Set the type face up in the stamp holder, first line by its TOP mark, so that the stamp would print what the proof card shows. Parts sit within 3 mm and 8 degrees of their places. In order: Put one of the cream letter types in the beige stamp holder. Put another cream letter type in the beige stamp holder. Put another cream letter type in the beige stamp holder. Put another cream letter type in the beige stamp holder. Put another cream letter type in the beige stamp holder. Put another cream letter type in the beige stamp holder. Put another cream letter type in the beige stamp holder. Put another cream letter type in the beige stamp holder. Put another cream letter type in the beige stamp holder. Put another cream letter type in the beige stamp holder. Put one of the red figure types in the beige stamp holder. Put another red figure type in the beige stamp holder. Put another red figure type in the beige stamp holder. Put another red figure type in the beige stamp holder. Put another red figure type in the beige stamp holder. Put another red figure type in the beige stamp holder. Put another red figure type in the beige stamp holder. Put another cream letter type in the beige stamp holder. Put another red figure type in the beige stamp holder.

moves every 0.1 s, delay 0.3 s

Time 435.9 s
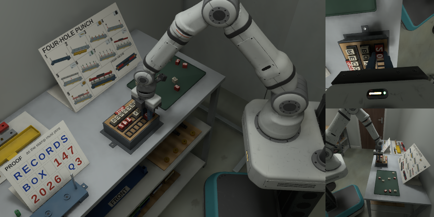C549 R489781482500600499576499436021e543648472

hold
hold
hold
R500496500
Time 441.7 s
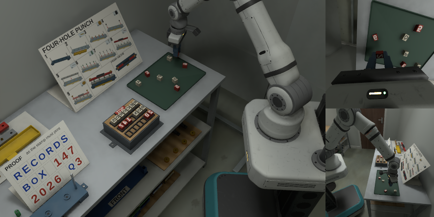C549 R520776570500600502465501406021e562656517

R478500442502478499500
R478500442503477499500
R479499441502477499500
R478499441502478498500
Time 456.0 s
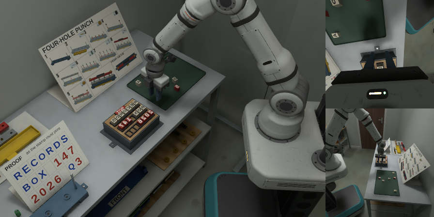C549 R498775506499600499571500429030e551645484

R525516550501504500500
R523516546500503500500
R517514536500502500500
R512511525501502499500
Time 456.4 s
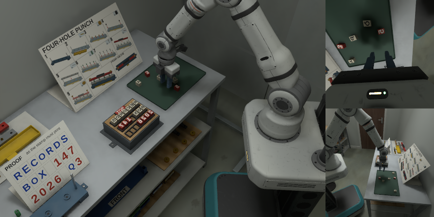C549 R510782530500600500566500425030e554648498

R506506513
R502503505
hold
hold
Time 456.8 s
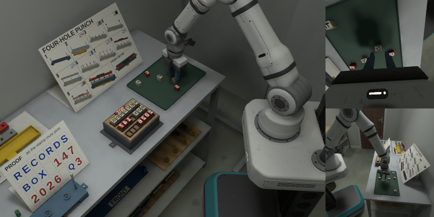C549 R518788546500600499563500423030e556654509

R500500500
R501504500
R502508501500501500500
R501511501
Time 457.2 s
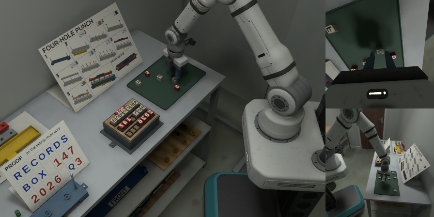C549 R518788547500600500563500422030e556654509

R501512500
R500510499
R500507500
hold
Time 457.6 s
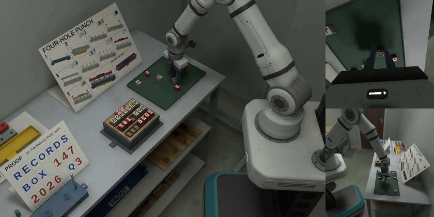C549 R519792547500600500562500422030e555656511

hold
R500500500500500501470
hold
R500500500500500500500
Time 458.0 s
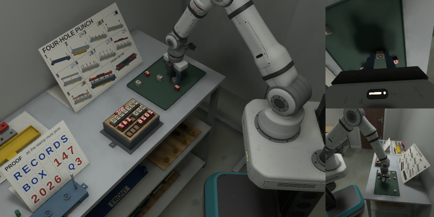C549 R519795547500600500562500422030e554658512

hold
hold
hold
hold
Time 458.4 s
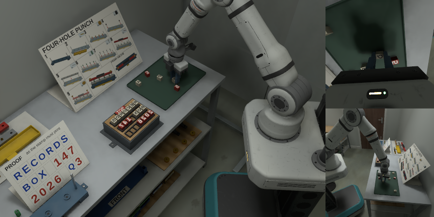C549 R519795547500600500563500422021e554658512

hold
R500496500
R500491500
R500479499500501500500
R499467497500503500500
R496460491499509500500
R492460484499516500500
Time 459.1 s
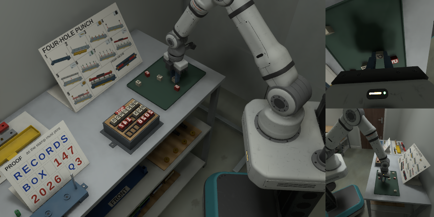C549 R519793547500600500563500422021e554657511

R487470475498526499500
R482481467497535499500
R479491462497540499500
R479497460497542499500
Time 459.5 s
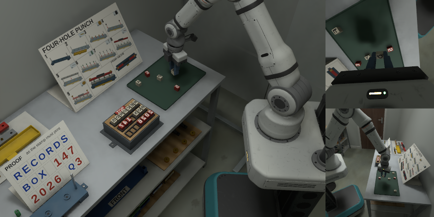C549 R517777543500600500551500414021e560648503

R479500459497543499500
R479501459497544499500
R478500459497544498500
R478499459497543497500
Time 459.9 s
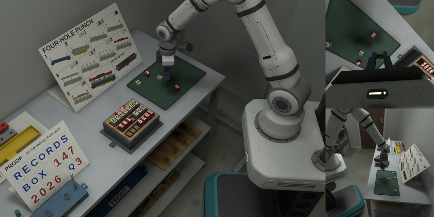C549 R508772528500600496496496400021e558644494

R478500459497543497500
R479500459497544497500
R479500459497544496500
R479500459497543496500
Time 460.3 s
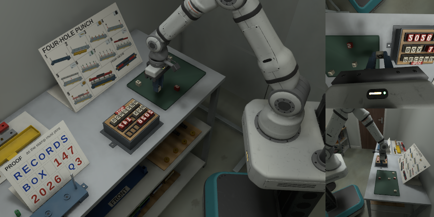C549 R499772510500600492436494423021e553644486

R479500459497543496500
R479500459496543495500
R479499460496542495500
R480499462497540495500
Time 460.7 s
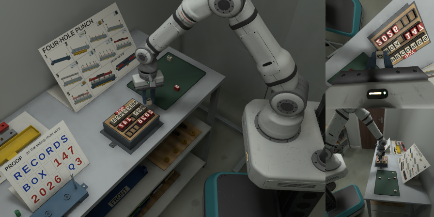C549 R490772492500599488402497478021e548645479

R484500468497534495500
R487502475498527496500
R492507485499517498500
R496511493499508499500
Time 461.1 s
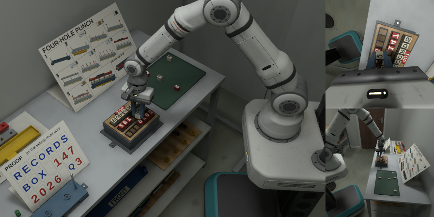C549 R480772474499599484408506540021e544648471

R499511498
R500508500
hold
hold
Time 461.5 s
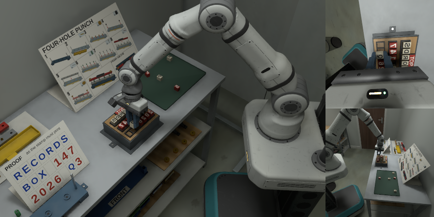C549 R477775467499598482423510563021e540650468

hold
R500500500
hold
hold
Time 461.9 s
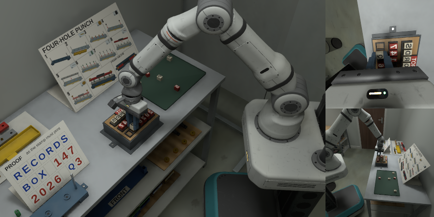C549 R476777467499598482423511563021e539651468

R500501500
R500503500
R499505499
R499504500
R499502502
R500502502503500499500
R500503501508500499500
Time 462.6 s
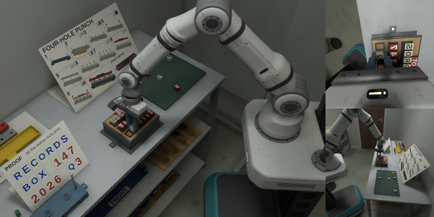C549 R476779466499598482423511563021e538652468

R500504499511500500500
R500503499511500500500
R500502499508500500500
R500501499504500500500
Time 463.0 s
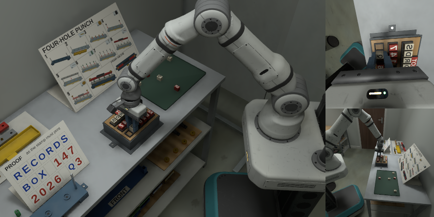C549 R476780467500599490424506564021e537653467

hold
hold
R500500500500500500510
R500500500500500500509
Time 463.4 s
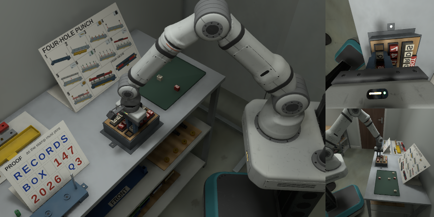C549 R476781467500600500424500564021e537653463

hold
hold
hold
R501496500
R501491500
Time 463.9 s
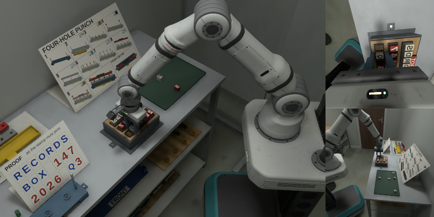C549 R476781467500600500424500564030e537653463

R501486502
R501484507500501500500
R502489520500502500500
R504496534500503500500
R506500549500504499500
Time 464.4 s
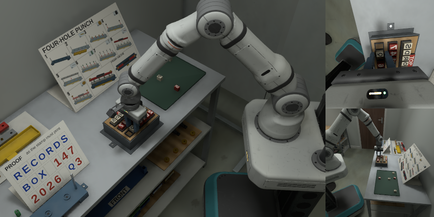C549 R476777467500600499424500564030e539651463

R508500561500505499500
R509501567501506500500
R509503569501506500500
R508507569501506500500
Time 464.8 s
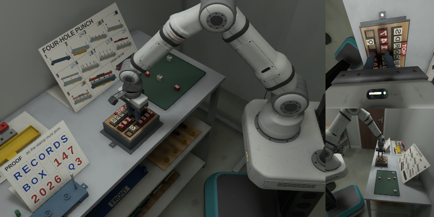C549 R478775481500600499426501568030e541650470

R509511570500506500500
R509514569500506500500
R509516569501506500500
R509517566501506500500
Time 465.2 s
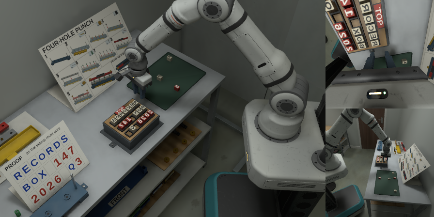C549 R482776510500600500433501574030e542653485

R508516562501505500500
R506514550501504500500
R505512535501503500500
R503508519
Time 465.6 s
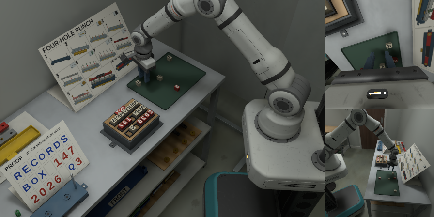C549 R485783540500600499440501580030e542662502

R501504508
hold
hold
R500499500
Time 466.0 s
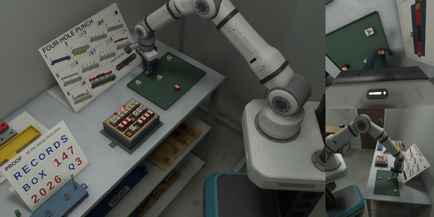C549 R488788556501600500444501583030e542670512

R500499500500501500500
hold
R500500500
hold
R500503500
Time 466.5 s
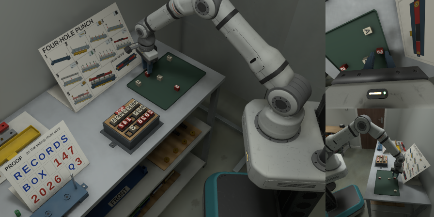C549 R488788557500600500444500583030e542670512

R499507500
R499510500
R500512499
R500510499
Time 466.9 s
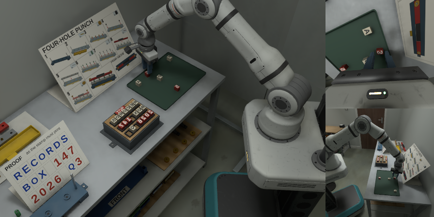C549 R488789557500600500444500583030e542670512

R500507500
hold
hold
R501500500500500501470
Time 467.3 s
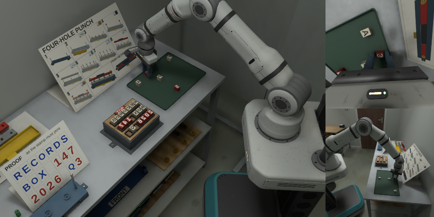C549 R487794557500600500444500583030e540673513

hold
R500500500500500500500
hold
hold
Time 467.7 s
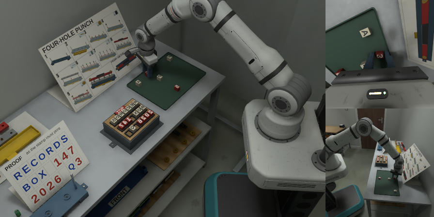C549 R487794557500600500444500583029e540674514

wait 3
R500496500
R500490500
R500479499500499500500
R500468497500497500500
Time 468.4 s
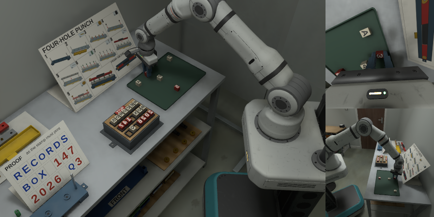C549 R487794557500600500444500583021e540674514

R499460491500491500500
R497460484501483500500
R496470473502472499500
R494482464502463498500
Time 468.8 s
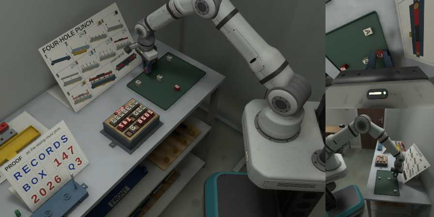C549 R487786556500600500442500582021e543668511

R494492459501458498500
R493498458501456498500
R493500458502456498500
R493500457502456498500
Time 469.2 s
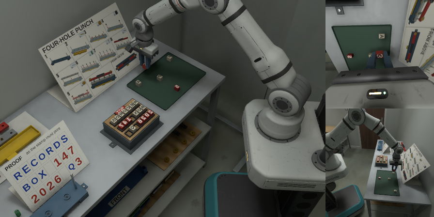C549 R486773545500600503415499553021e545658502

R494499457502455497500
R494499457501455497500
R493500456501455496500
R493500457502455496500
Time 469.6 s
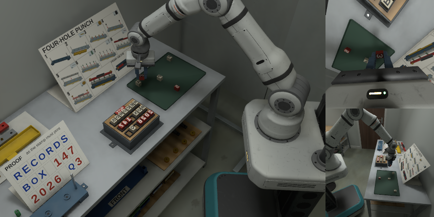C549 R483772527500600506401501489021e544653491

R493500457502456496500
R494499457502456495500
R494499457502456495500
R494500457501456494500
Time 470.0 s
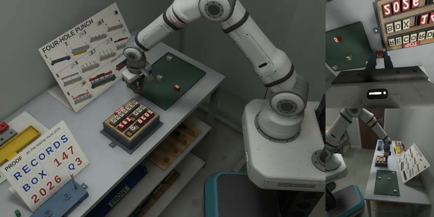C549 R480772508500600509430507429021e543651481

R494500456501455494500
R493500457502455494500
R494500458502457494500
R494500460501459493500
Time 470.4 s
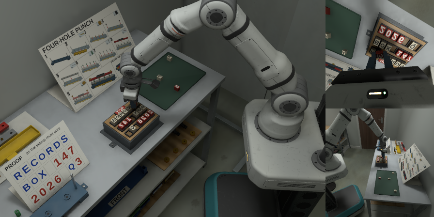C549 R477772489501599512491512401021e541649470

R495500466501465494500
R496501473501473496500
R497506484500483497500
R499512493500492498500
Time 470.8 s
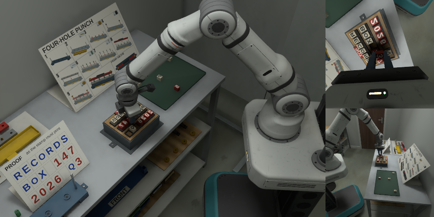C549 R474772471501599516554512417021e540650460

R500512498
R500508499
R500503500500500501500
hold
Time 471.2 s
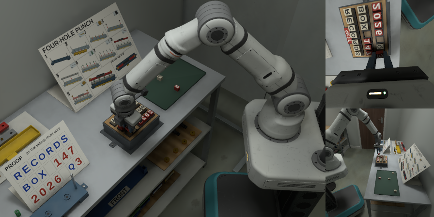C549 R473775463502599517576510436021e537652456

hold
hold
hold
R501501500
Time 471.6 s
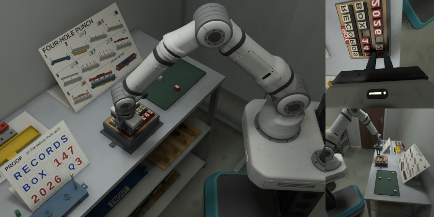C549 R473777463501599517576510436021e536653455

R501503500500500499500
R501504500
R500503499
R501502498497500500500
R501503499493500500500
R501504501490500501500
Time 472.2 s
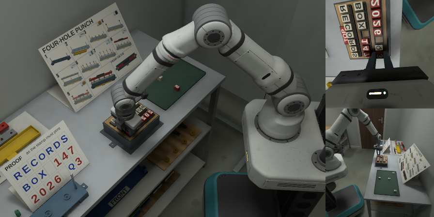C549 R473778463502599517576510436021e536654455

R500504502489500501500
R500502502491500501500
R500501501495500500500
hold
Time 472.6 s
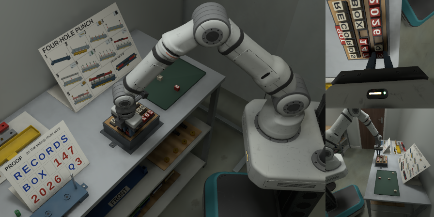C549 R473780462501600508576504435021e536654458

hold
R500500500500500500510
R500500500500500500509
hold
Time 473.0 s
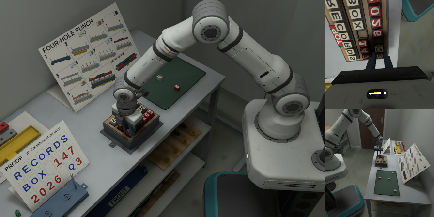C549 R473781463501600499576499435021e535654461

hold
R501499500
R501497500
R501493501
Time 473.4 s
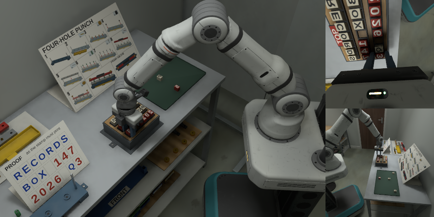C549 R473781463501600499576499435030e535654461

R502483503
R503471505
R505460508
R508456511501500500540
